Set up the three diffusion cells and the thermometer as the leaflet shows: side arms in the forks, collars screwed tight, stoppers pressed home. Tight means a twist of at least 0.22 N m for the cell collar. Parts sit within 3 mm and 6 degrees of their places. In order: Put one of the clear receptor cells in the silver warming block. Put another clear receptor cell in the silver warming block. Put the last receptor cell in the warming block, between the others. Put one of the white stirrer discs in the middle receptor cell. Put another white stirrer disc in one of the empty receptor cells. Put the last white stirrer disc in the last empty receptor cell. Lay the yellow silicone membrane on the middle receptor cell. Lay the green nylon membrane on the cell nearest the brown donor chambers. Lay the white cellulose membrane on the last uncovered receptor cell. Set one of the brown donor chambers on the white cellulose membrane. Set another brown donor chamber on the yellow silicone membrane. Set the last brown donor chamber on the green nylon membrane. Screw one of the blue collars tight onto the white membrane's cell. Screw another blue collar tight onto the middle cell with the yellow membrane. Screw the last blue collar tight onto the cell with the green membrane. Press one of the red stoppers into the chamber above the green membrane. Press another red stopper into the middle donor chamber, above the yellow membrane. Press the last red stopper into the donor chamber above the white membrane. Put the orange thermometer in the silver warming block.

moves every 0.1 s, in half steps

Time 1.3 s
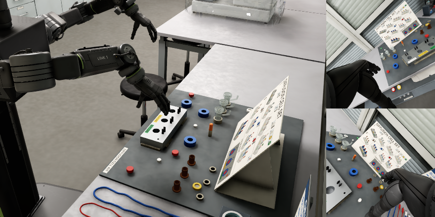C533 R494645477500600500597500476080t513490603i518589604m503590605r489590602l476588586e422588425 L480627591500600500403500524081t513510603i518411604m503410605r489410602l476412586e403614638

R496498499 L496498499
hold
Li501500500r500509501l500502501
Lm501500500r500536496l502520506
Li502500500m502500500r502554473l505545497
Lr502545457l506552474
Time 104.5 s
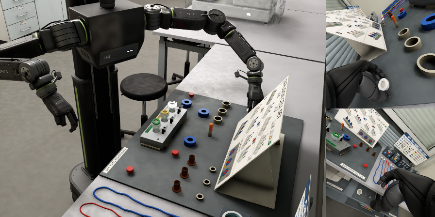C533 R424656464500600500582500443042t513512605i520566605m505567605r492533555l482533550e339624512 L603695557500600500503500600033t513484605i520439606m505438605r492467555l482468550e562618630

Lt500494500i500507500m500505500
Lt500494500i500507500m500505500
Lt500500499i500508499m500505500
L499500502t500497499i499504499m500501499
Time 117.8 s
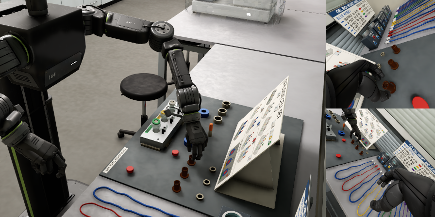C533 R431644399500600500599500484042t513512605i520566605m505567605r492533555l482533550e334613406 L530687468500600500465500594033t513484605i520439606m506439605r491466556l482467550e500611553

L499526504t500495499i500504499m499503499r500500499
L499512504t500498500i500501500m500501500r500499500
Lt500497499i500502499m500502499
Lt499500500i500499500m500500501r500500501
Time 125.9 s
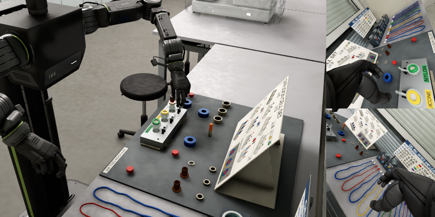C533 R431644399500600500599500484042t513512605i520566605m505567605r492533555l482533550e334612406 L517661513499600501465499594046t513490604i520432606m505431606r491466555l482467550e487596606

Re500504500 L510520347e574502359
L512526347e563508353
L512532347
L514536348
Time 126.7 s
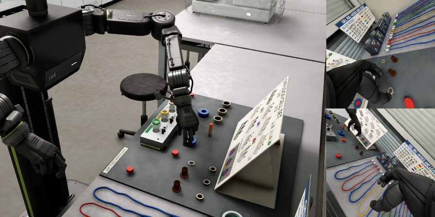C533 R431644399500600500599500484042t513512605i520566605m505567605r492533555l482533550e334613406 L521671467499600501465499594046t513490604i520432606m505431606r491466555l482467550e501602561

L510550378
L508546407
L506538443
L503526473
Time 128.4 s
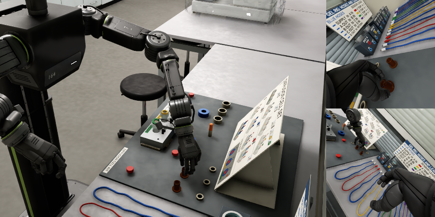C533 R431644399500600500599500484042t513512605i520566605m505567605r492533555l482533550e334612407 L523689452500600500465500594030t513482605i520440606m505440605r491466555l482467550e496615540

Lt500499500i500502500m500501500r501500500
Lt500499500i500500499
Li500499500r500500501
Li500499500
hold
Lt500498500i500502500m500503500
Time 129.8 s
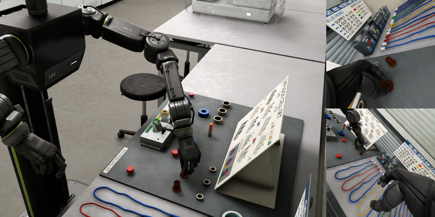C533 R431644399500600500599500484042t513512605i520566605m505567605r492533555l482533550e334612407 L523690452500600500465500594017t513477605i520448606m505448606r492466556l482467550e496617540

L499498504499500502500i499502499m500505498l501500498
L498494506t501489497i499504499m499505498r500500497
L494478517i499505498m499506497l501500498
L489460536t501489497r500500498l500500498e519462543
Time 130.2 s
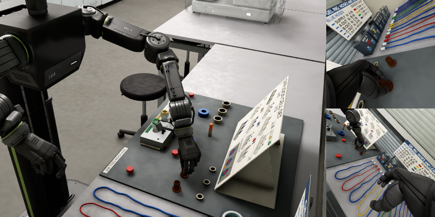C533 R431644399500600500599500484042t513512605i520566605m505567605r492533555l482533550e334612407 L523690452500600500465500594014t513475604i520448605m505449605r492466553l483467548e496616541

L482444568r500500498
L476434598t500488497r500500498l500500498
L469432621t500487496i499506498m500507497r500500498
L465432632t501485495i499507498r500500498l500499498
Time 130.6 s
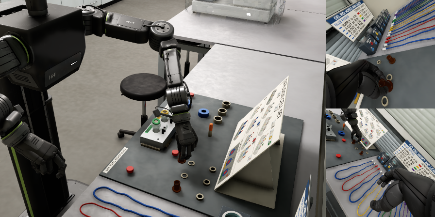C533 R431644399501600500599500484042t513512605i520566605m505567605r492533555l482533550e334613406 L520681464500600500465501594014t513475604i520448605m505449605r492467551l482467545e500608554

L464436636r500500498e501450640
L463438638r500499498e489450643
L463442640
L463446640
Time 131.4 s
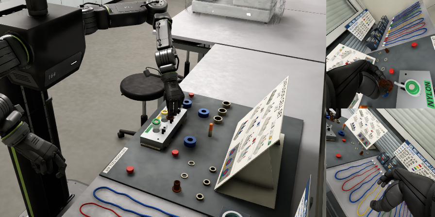C533 R431644399500600500599500484042t513512605i520566605m505567605r492533555l482533550e334613406 L510665506500600499465501594014t513475604i520448605m506449605r492465548l482465543e492598598

L466500624r499499499
L472522596
L482530562
L490528535
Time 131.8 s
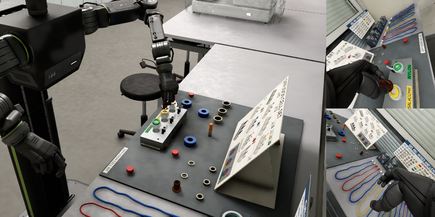C533 R430644400500600500599500484042t513512605i520566605m505567605r492533555l482533550e334613406 L505666522500600499465500594014t513475604i520448605m506449605r491464547l482465543e482599613

L495518515
hold
hold
hold
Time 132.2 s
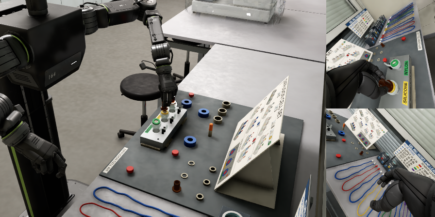C533 R431644399500600500599500484042t513512605i520566605m505567605r492533555l482533550e334613406 L505669524499600500465500594014t513475604i520448605m506449605r491464547l482465543e481600614

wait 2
L500500500
L501502496
L501506496e509496493
L501510498e507496492
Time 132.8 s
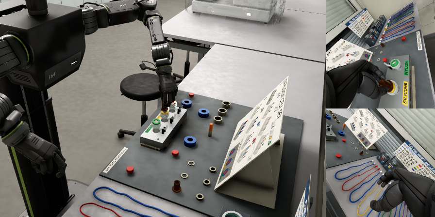C533 R431644400500600500599500484042t513512605i520566605m505567605r492533555l482533550e334613406 L505669523499600500465500594014t513475604i520448605m506449605r491464547l482465543e481600613

L500514500
L500514500
L499516502
hold
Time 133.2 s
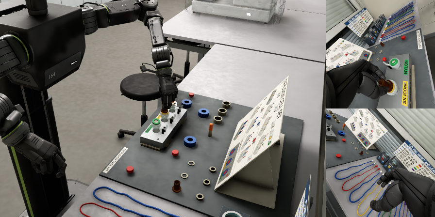C533 R431644400500600500599500484042t513512605i520566605m505567605r492533555l482533550e334612406 L506671523499600500465500594014t512475604i520448605m506449605r491464547l482465543e482600613

hold
Lt502486496
L499498502
hold
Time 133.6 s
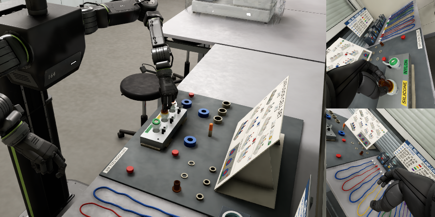C533 R431644399500600500599500484042t513512605i520566605m505567605r492533555l482533550e334612406 L506672523499600500465500594014t513475604i520448605m506449605r491464547l482465543e482600612

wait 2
L497500501
hold
Lt500492498i499504499m500504498
Lt500499500i500501500m500501500
Lt500501500i500499500m500499500
Lt500501500i500498500m500498500
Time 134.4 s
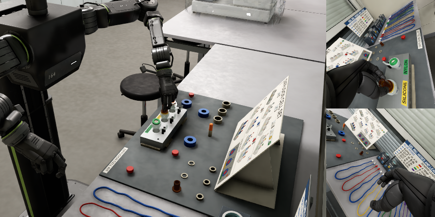C533 R431644399500600500599500484042t513512605i520566605m505567605r492533555l482533550e334612406 L506672523499600500465500594017t513477605i520447605m506448606r491464547l482465543e482600613

Lt500502500i500497500m500498500
Lt500502500i500497500m500497500
Lt500507500i500492500m500491500r500501502l500501502
Lt500512500i500488500m500486500r500502505l500501503
Li500488500m500487500r500500504l501502503
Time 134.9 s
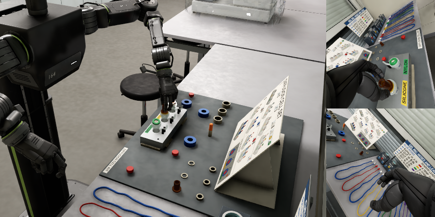C533 R431644400500600500599500484042t513512605i520566605m505567605r492533555l482533550e334612406 L506672523499600500465500594036t513485605i520437605m506436606r491466550l481466545e482600612

Lr500500502l501501504
Li500497500r500500502
Ll500500503
hold
Lr500500502
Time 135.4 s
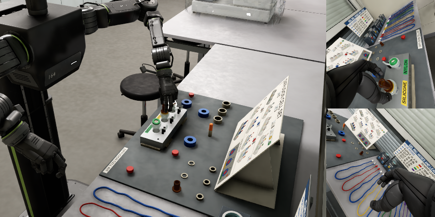C533 R431644400500600500599500484042t513512605i520566605m505567605r492533555l482533550e334612406 L506672523499600500465500594046t513490605i520432605m506431606r491466553l482467549e482600612

L499486497
L499462491l501500501
L503442469r500500501
L507434432r500500501
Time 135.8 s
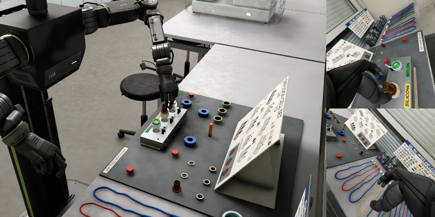C533 R431644400500600500599500484042t513512605i520566605m505567605r492533555l482533550e334612406 L506666521499600500465500594046t513490605i520432605m506431606r491466555l482467550e482599612

L511442398
L515460369
L513482356e574484369
L513498350e568494359
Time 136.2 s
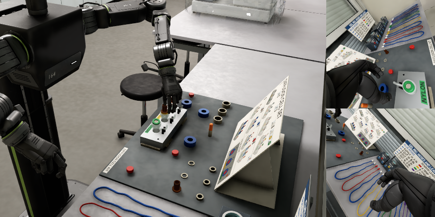C533 R431644399500600500599500484042t513512605i520566605m505567605r492533555l482533550e334612406 L508661502499600501465499594046t513490605i520432605m506431606r491466555l482467550e492596598

L512510349e557502353
L513518350e545514350
L513526350497500497500e532520350
L515530350e522524349
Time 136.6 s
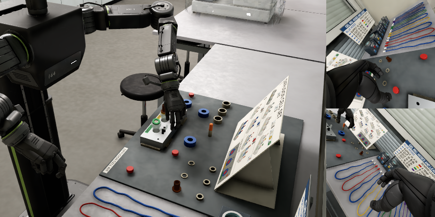C533 R431644399500600500599500484042t513512605i520566605m505567605r492533555l482533550e334612407 L511664479499600501465499594046t513490605i520432605m506431606r491466555l482467550e500596575

L515536350
L515538352
L514542354
L513546356
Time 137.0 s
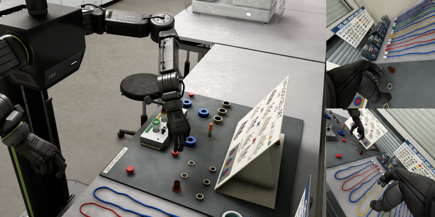C533 R431644399500600500599500484042t513512605i520566605m505567605r492533555l482533550e334612406 L513670456499600500465499594046t513490605i520432605m506431606r491466555l482467550e500601552

L512550364
L513550381
L510544408
L507536445
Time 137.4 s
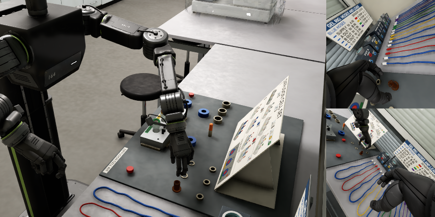C533 R431644399500600500599500484042t513512605i520566605m505567605r492533555l482533550e334612406 L515677438499600500465499594046t513490605i520432605m506431606r491466555l482467550e494610532

L503526473
hold
hold
hold
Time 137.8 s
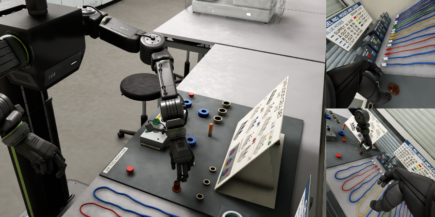C533 R431644399500600500599500484042t513512605i520566605m505567605r492533555l482533550e334612406 L515679436500600500465500594046t513490605i520432605m506431606r491466555l482467550e492613528

hold
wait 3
L501498504
L500498506
hold
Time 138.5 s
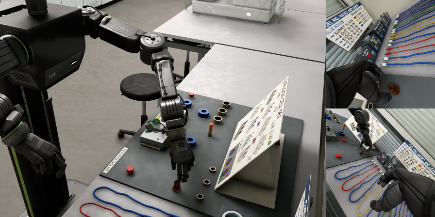C533 R431644399500600500599500484042t513512605i520566605m505567605r492533555l482533550e334612406 L515680436500600499465500594046t513490605i520432605m506431606r491466555l482467550e492613528

hold
hold
hold
L499514502t500495500i500505500m500506500e494504492
L499528502
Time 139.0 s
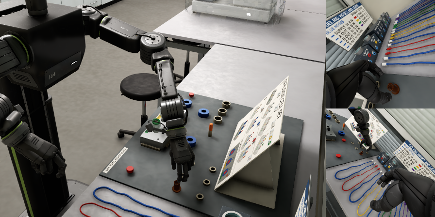C533 R431644399500600500599500484042t513512605i520566605m505567605r492533555l482533550e334612406 L515680436500600499465501594045t513489605i520432605m506432606r491466555l482467550e492613528

L499544504i500505500m500506500
L499550504t500496500i500505500m500505500
L499546504t499496500i500504500
L497540503503500499500t500497499i500502499m500502499
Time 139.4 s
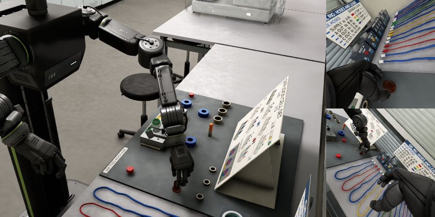C533 R431644399500600500599500484042t513512605i520566605m505567605r492533555l482533550e334613406 L515687436500600500465500594032t513484605i520439605m506439606r491466555l482467550e490617527

Lt500491498i500504499m499505498r500500499l500500498
L497514503t500499500i500501500m500501500r500500501l500500499
Lt500495499i500503500m500503499r500500499
Lt500503501i500499501m500498501r500500501l500500501
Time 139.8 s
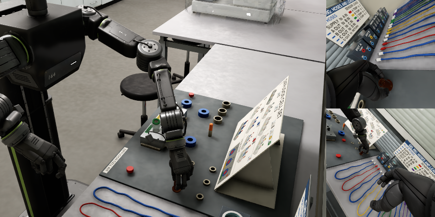C533 R431644399500600500599500484042t513512605i520566605m505567605r492533555l482533550e334613406 L515690436500600501465499594025t513479604i520441605m505442605r491466555l482467549e489619525

hold
L499498502
hold
hold
Lt500497500i500504500m500503500
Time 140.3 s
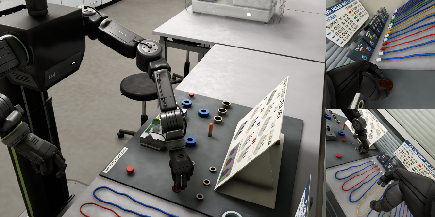C533 R431644399500600500599500484042t513512605i520566605m505567605r492533555l482533550e334613406 L515690436500600501465499594028t513481605i520441606m505441605r491466556l482467550e489619525

Lt500494500i500506500m500505500
Li500507500m500505500
Lt500495500i500507500m500505500
Lt500496500i500507500m500505500
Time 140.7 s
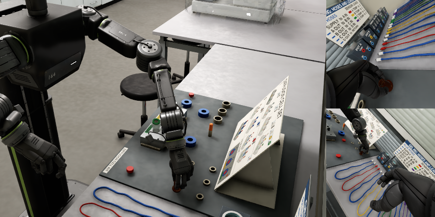C533 R431644399500600500599500484042t513512605i520566605m505567605r492533555l482533550e334613406 L515690436500600501465499594017t513476605i520447606m505446605r491466556l482467550e489619525

Lt500501500i500501499m500505500
Lt500497499i499504498m500501499
Lt501490497i499506498m500503498r500500499l500500499
Lt501486496i499507498m500503498r500500497l501500498
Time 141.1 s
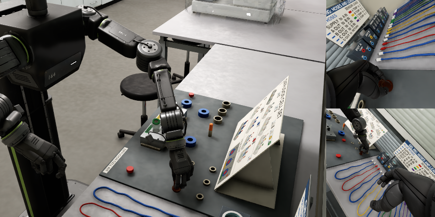C533 R431644399500600500599500484042t513512605i520566605m505567605r492533555l482533550e334613406 L515690436500600501465499594015t513476605i520449606m505448605r491466555l482467550e489619525

hold
L498494506t501489497m500504498l501500498
L495478513r500500498l501500498
L492456527r500500498
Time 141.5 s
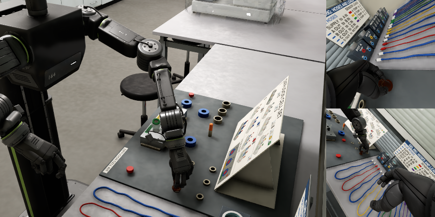C533 R431644399500600500599500484042t513512605i520566605m505567605r492533555l482533550e334613406 L515689437500600501465499594014t513475604i521449606m505448605r492466552l483467547e489618526

L486442557
L477436587t502487497i498508498r500500498l500500498e552436599
L470438613499500502500t502486496m500505498r500500498e552436616
L466444626t502484495i498509497m500506498r500500498l500500498e543442628
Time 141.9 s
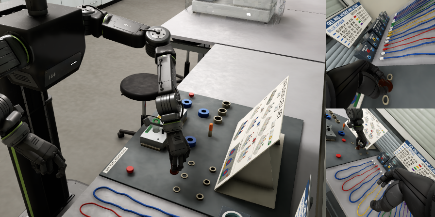C533 R431644399500600500599500484042t513512605i520566605m505567605r492533555l482533550e334613406 L512680449501600500465500594014t513475605i520449606m505448605r492466550l482467545e496610538

L461450633r500499498e532452630
L460456636t502485495r500499498l500499499e521458637
L460458636l500499499
L462462637
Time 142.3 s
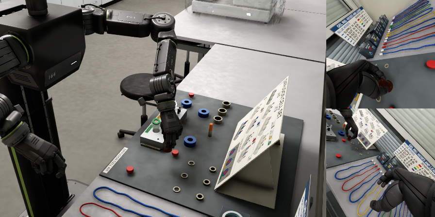C533 R431644399500600500599500484042t513512605i520566605m505567605r492533555l482533550e334613407 L507673469501600500465501594014t513474604i521449606m506448605r492465548l482466544e501603559

L462464637
L461468639
L461472639499500502500r500499499l500499499
L460476636e462482635
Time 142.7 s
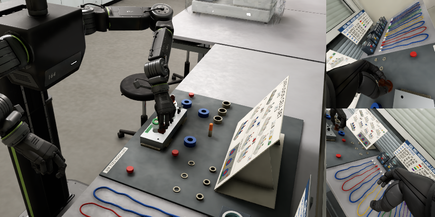C533 R431644399501600500599500484042t513512605i520566605m505567605r492533555l482533550e334613407 L502669489501600499465501593014t513474604i521449606m506448605r492465548l482465543e499600580

L464484623
L469492604
L479502571
L487510542
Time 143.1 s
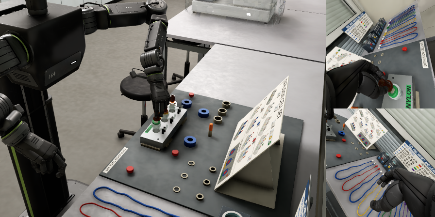C533 R430644400500600500599500484042t513512605i520566605m505567605r492533555l482533550e334612406 L497667504500600499465501594014t513474604i521449606m506448605r492464547l482465543e493599597

hold
Lt502490497i498507498m499504498r499499500
hold
hold
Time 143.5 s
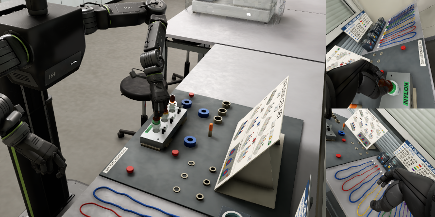C533 R431644399500600500599500484042t513512605i520566605m505567605r492533555l482533550e334612406 L497668505500600499465501594014t513475604i520449606m505448605r491464547l482465543e492600598

Lt502489497m500504499
hold
hold
hold
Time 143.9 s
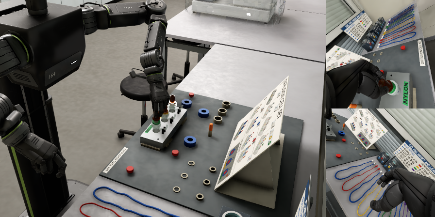C533 R431644399500600500599500484042t513512605i520566605m505567605r492533555l482533550e334612406 L497668505500600499465500594014t514475604i520448606m505448605r491464547l482465543e492600598

L498500499
hold
L498500499
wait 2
L500500500
L499504497
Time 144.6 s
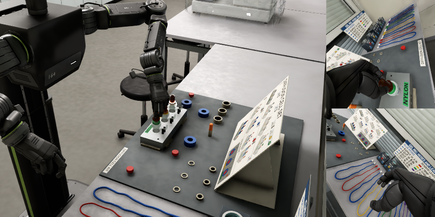C533 R431644399500600500599500484042t513512605i520566605m505567605r492533555l482533550e334612406 L497669505500600499465500594014t514475604i520448606m505448605r491464547l482465543e492600598

L499508497t500489497
L498512499
L497514501
L499514502
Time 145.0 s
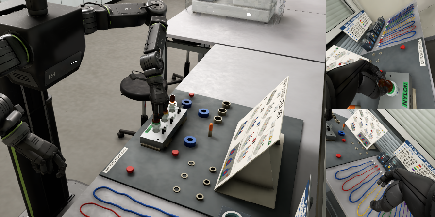C533 R431644399500600500599500484042t513512605i520566605m505567605r492533555l482533550e334612406 L497671504500600499465500594014t513475604i520449606m505448605r491464547l482465543e492601597

L499514502
hold
hold
L499498502t501488496i499508497
Lt502487496m500505498
